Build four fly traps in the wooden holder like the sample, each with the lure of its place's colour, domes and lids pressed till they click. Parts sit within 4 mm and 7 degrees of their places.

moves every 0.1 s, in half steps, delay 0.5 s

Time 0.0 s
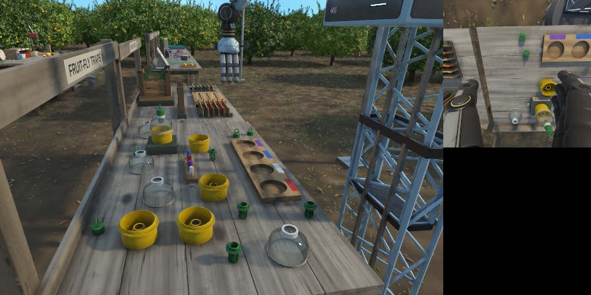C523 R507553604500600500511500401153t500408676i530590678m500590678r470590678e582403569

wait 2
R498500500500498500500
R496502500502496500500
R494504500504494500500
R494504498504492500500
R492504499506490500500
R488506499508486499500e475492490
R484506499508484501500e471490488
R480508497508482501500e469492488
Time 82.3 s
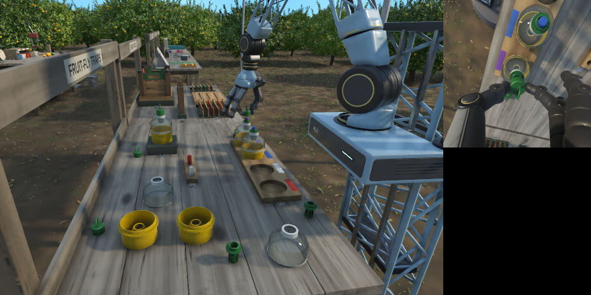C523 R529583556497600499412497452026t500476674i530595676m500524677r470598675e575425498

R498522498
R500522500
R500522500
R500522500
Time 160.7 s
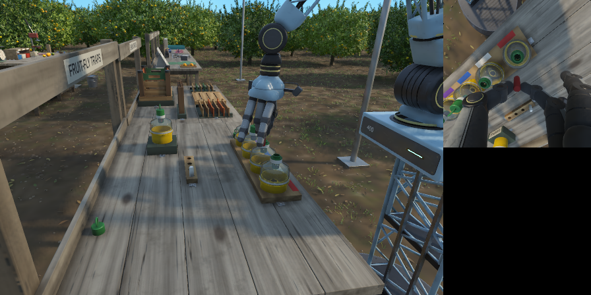C523 R540575463498600498448497415011t500481676i530595677m500516678r470602674e619419456

hold
R498508498
R498516498502500500500
R498520498
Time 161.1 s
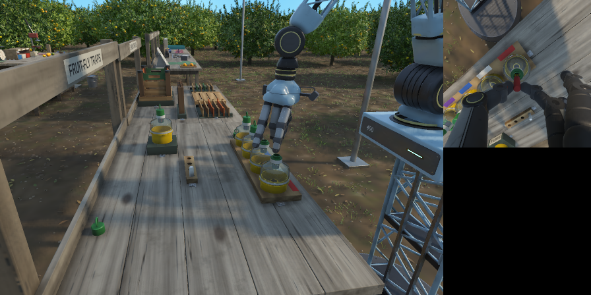C523 R547577460498600498448497415011t500481676i530595677m500516678r470601674e620418456

R500518498502500502500
R502522500
R502528500
R500536500e465512486
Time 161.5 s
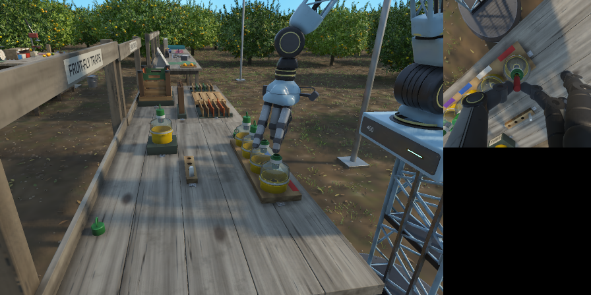C523 R546578460499600498448497415011t500481676i530595677m500516678r470601674e619419455

R498536500t500504499m500494498r500505497e465514486
R500526500t500501499m500498499r500502499
R500514502t500499500m500501500r500501500
Rr500499500
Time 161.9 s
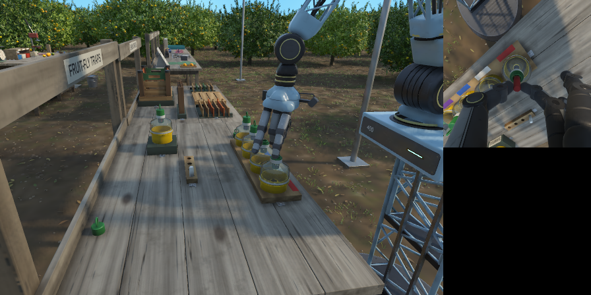C523 R547583459498600499448498415011t500481676i530595677m500516678r470601674e614420454

Rt500499500m500501500
Rt500499500
Rt500496500i500505497m500503500r500505497
Rt500493500i500514493m500507500r500511493
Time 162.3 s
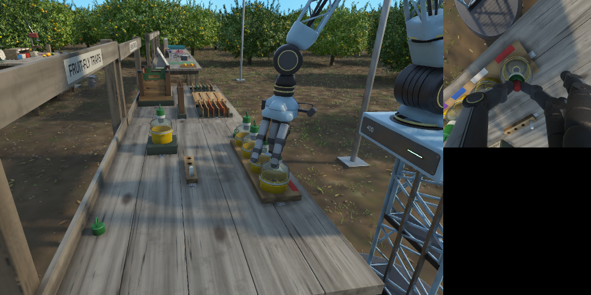C523 R546589459498600499448498415012t500481676i530595677m500517678r470603674e609423452

Ri500517491r500515490
Ri500516490r500515490
Ri500514490r500512490
R492494505i500512491r500508493
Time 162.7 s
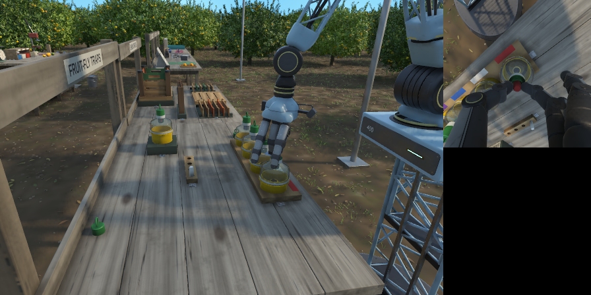C523 R546590459498600499448498415015t500480676i530595677m500518678r470601674e609423452

R479484511i500509492r500505496
R457482521i500505495
R436490532500500498500i500503497
R418500537r500503498
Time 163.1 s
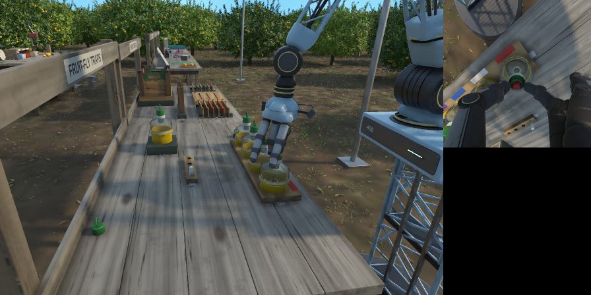C523 R546590459498600499448498415028t500473676i530612667m500524678r470618663e609423452

R408506540
R406512536
R404516532
R402520528
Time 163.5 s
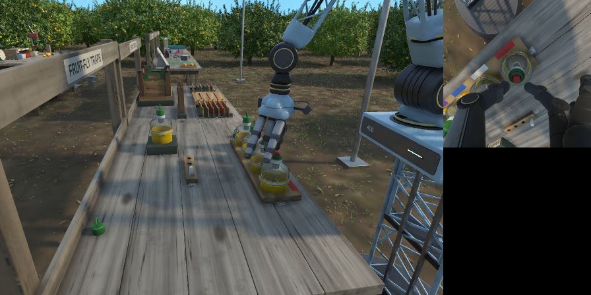C523 R540587462498600499448498414029t500473676i530623658m500525678r470623659e606424453

R403522526
R403524522502500500500
R403526518e430554496
R403530512e430558496
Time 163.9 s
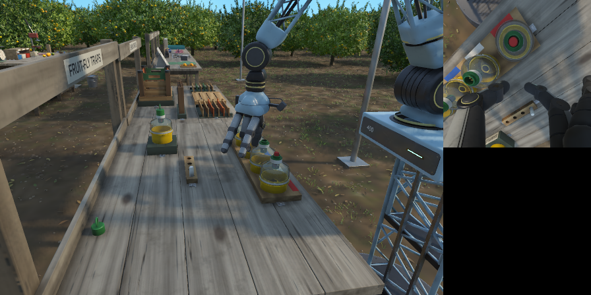C523 R521589470499600499448499415029t500473676i530624657m500525678r470624658e591431455

R404534508e432560500
R412536508e438560504
R422538503e444558504
R440536502e456548503
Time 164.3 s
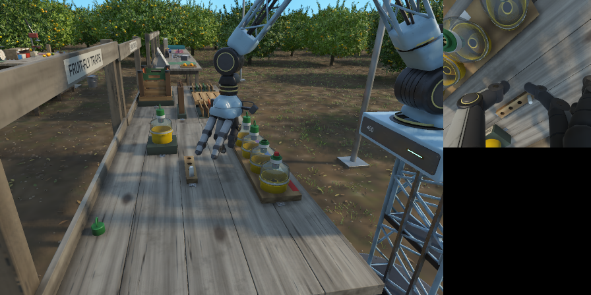C523 R501593475500600500448500414029t500473676i530624657m500525678r470624658e576442456

R464532500e468534502
R484522499e482520501
R494510498
hold
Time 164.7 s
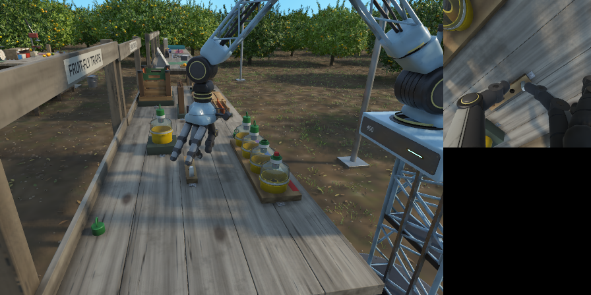C523 R482600477501600500448500414029t500473676i530624657m500525678r470624658e563454456

hold
hold
R500518500
R500538500t500502500m500498500
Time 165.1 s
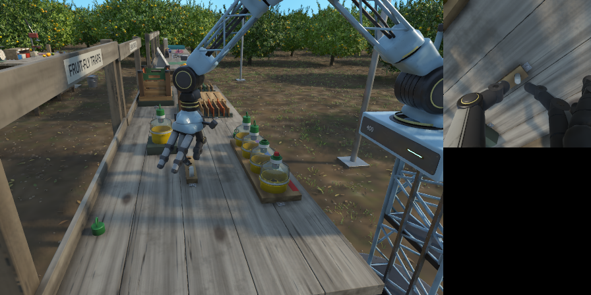C523 R475606477500600500448500414029t500473676i530624657m500525678r470624658e558460456

R500542502500500498500t500505500m500494500
R500528500
R502514500t500505500m500494500
Rt500505500m500494500
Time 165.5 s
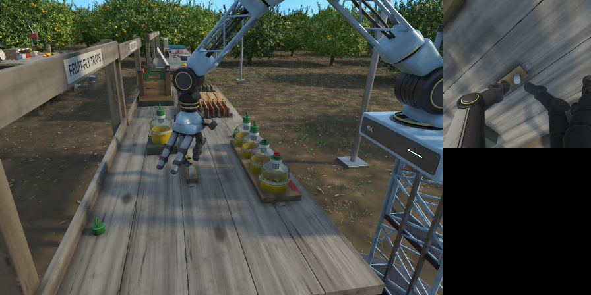C523 R474606477499600500448500414029t500473676i530624657m500525678r470624658e558460456

Rt500505500m500494500
Rt500505500m500494500
Rt500501499m500497498
Rt500504498i500496503m500493496r500499501
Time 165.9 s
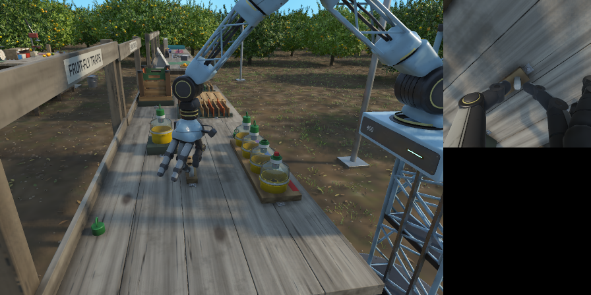C523 R475614477500600500448500414020t500477676i530624657m500520678r470624658e555464457

R500496500t500505497i500493506m500490495r500494505
R500478500i500492506m500491497r500490508
R502454502i500492506
R518432505i500492506r500492506
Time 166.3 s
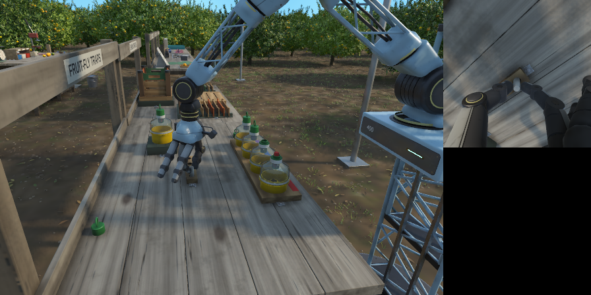C523 R475614477500600500448500414012t500480676i530624657m500516679r470624658e555464457

R537420508i500492505r500492505
R559418510498500500500i500492505r500492505
R575424515498500500500i500492505r500492505e572426503
R587436518i500492504r500492505e576430503
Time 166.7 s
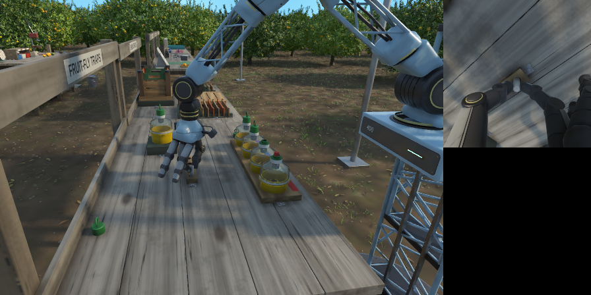C523 R474611477500600500448500414011t500481675i530617663m500515678r470617664e557461457

R593442518500500500500i500492504r500492504e580434505
R598450522i500493504r500495502e583438511
R600454524498500500500e583442511
R602460522i500496503r500496502e583446511
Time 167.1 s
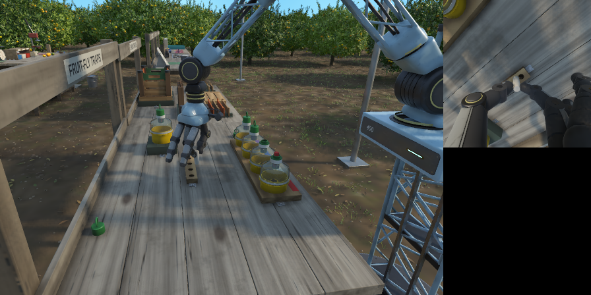C523 R483595479499600499448499414011t500481675i530608669m500515678r470607670e570447458

R603464519i500496502r500496502
R606468521
R606474523500500500500
R596484522
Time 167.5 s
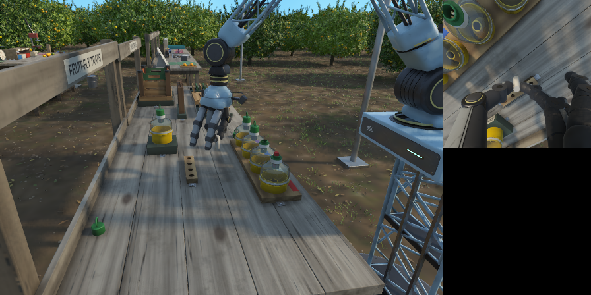C523 R503584483498600499448498414011t500481675i530599674m500515678r470599674e587434460

R585494519
R559508512498500498500
R537516508
R516514503
